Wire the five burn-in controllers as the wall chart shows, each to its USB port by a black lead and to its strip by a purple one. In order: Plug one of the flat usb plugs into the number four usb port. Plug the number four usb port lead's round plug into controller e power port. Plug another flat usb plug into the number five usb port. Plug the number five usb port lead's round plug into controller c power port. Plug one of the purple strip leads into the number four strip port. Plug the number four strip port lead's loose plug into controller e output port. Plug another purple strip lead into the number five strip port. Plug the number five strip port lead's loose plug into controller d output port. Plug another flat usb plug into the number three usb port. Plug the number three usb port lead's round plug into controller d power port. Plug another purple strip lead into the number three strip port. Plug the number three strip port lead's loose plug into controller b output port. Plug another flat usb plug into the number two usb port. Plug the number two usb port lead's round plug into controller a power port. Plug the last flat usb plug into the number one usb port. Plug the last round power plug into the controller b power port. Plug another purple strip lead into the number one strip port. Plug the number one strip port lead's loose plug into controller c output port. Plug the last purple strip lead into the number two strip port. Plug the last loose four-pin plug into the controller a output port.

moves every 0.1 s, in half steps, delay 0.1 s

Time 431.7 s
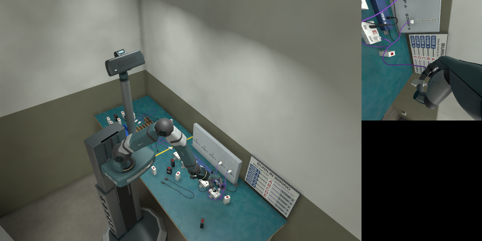C540 R559842483540571442581503559004t517533607i520558610m506545562e475724500

B429502467
B429502466
R500500498500500500500 B430502467
B432502468
B436502470
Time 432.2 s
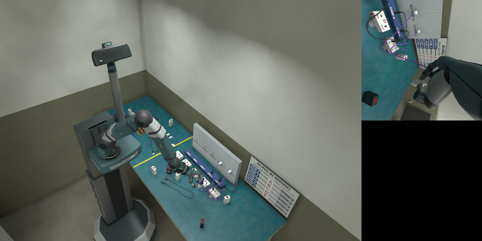C540 R528842491533571438587502548004t517533607i520558610m506545562e447724518

B442502473
B448502476
B456501480
B464501485
R502502500 B473501488
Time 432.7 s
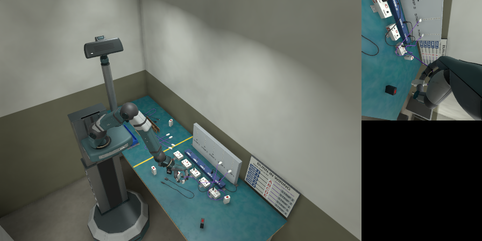C540 R507842499527571435591502541004t517533607i520558610m506545562e429724532

B483501492
hold
hold
hold
hold
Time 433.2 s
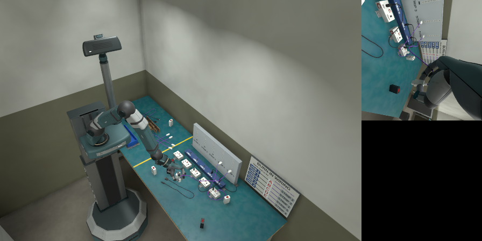C540 R504842500526571435592502540004t517533607i520558610m506545562e426724535

hold
hold
hold
R510502504500498500500 B500500500
R520504511500496498500
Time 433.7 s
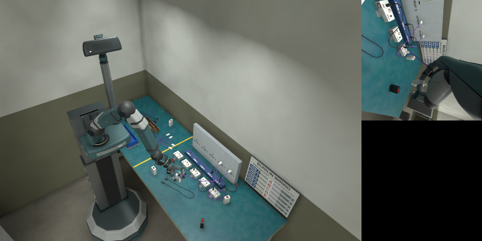C540 R505842500527571435592503540004t517533607i520558610m506545562e426724535

R541510521501494496500
R558514530501492496500
R575518539501490496500
R585520549499488494500t502517490i502482488
R586520557499488492500t503520488i503479485
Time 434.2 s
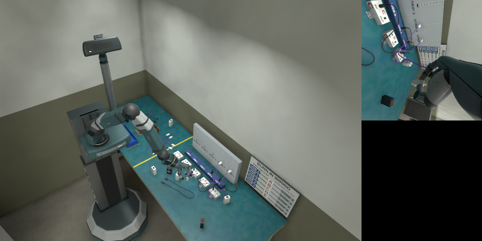C540 R521846508534570437588499547004t517533607i520559610m506545562e434732538

R585520563501488492500t504523486i504477483
R584520567501488494500t504525483i505475480
R582522568499486494500t504527481i506473478
R580522570499488494500t505528480i507472477
R573524571501488494500
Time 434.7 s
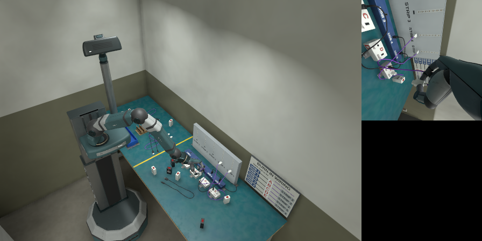C540 R543852524544568441583495556004t517533607i518559610m506545562e443746545

R562534565501490494500t505529479
R548550553501492494500
R531570535
R517586521
R506590513500498498500
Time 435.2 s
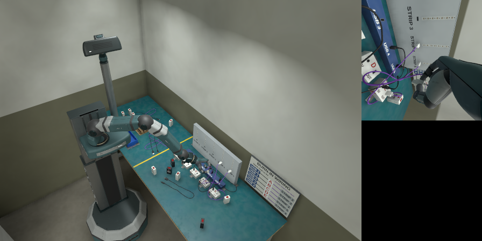C540 R555867535549567445579492561004t518533607i518559610m506545562e449765549

R501586506502500498500
R499576504
R498564502502502498500
R498550502504502499500
R500538500t503526482i506474480
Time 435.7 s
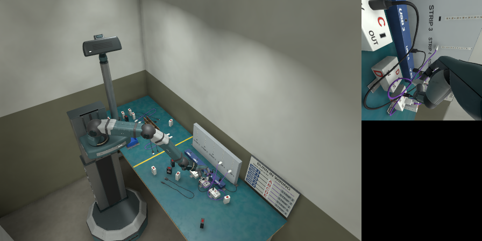C540 R555886536549568446580490560004t518533608i518559610m506545562e451783550

R500524500t502522485i505477483m500501498
R500516500502500500500t501519489i504481487
Rt501515491i503484490
Rm500499501
hold
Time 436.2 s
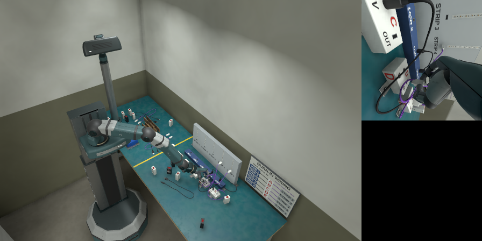C540 R555890536548569446580490559005t518533607i519559610m506546560e450787550

hold
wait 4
R500498500495498503500
R500500500491494507500
R500500502489492508500
R500500502491492507500
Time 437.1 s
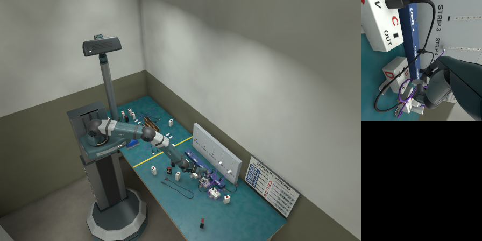C540 R555890536548568444578496562004t518533607i519559610m506545562e450786550

R500500500493496505500
R500500500498498502500
hold
hold
R500504500
R500508500
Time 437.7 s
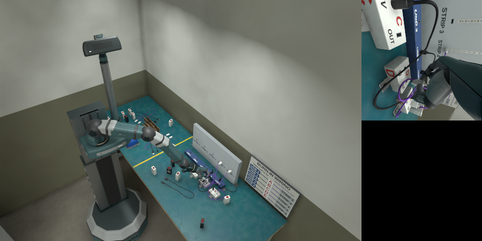C540 R555890536548567443577499564004t518533607i519559610m506545562e450786550

R498512500
R498514500
R500512500
R500510500
R500506500
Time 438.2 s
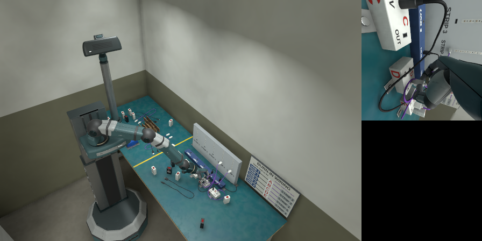C540 R555893536548567443577499564004t518533607i519559610m506545562e450790550

R498506500
R498508500
R498512500t503517491i503482489m500500501
R498514498500500500500t503519489i504480486
R496516497t504522487i504478484
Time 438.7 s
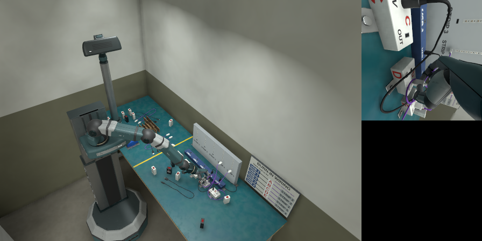C540 R555894536548567443577499564004t517533607i519559610m506545562e450791550

R496516497t505524485i505476482
R496516497t505527483i506474479
Rt506529480i507472476
hold
hold
R496516497
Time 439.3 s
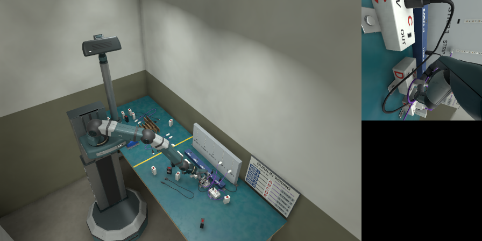C540 R555894536548567443577498564004t516533607i518559610m506545563e450792550

R496518497
R496520497
R494524497
R494526497
hold
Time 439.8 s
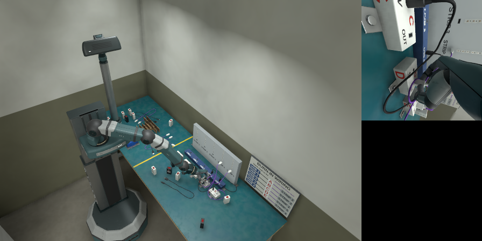C540 R555895536548566443577498564004t516533607i518559610m506545563e450793550

R496520497
hold
R496516497
R496512497
R496508497
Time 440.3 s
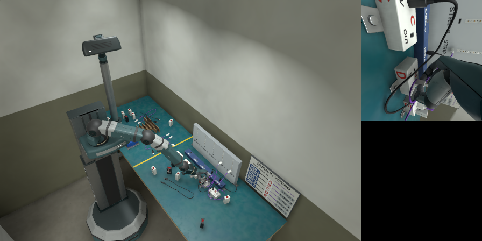C540 R555895536548567443577498564004t516533607i518559610m506545563e450793550

R496506497
hold
hold
Rt503523486i505477484
Rt501509496i502491496
Rt500499500i500501500
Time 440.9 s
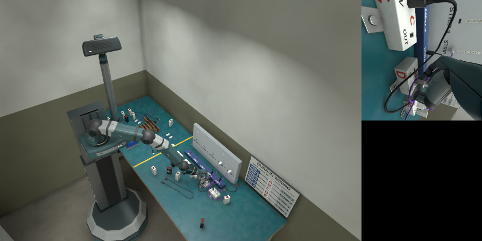C540 R555895536548567443577499564004t517533607i518559610m506545563e450793550

Rt500497500i499503500
Rt500494502i499505500
Rt499488500i498513498m500499505
Rt500493499i499512497m500498507
Ri499506498m500499508
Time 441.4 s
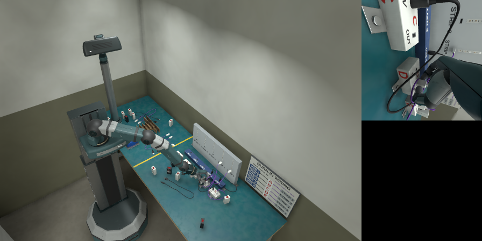C540 R554896535548567443577499564017t516524608i517568609m506544565e450793550

Rt501501499i500500499m500500506
Ri500498500m500500505
hold
hold
R500498500
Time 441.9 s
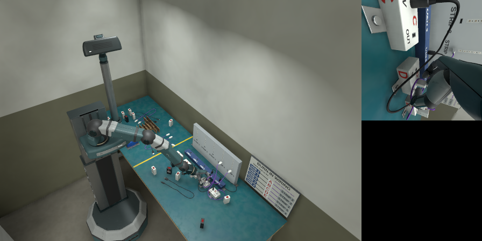C540 R554896535548567443577499564019t517523606i517571607m506543574e450793550

R495492505
R490486511
R487480516500498500500
R485480518500498500500
R485480516500498500500
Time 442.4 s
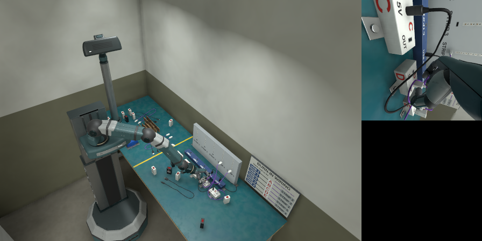C540 R552893538549567444576499565019t517524606i517571607m506543574e450786551

R486482512500498500500
R492478509
R497470504
R500452500
R500430498
